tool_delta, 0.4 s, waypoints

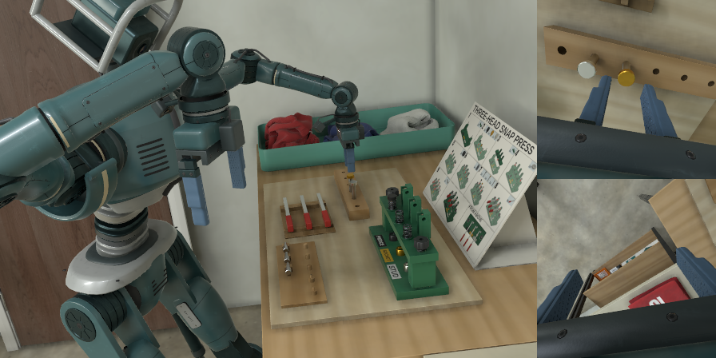R -109 325 727, 0 100 0, 38 0 92, 110. L 161 609 1487, 0 100 0, -3 0 100, 36. Base. Camera 735, -5 39 92, 99 12 0

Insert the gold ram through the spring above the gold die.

L501499528 B500500500
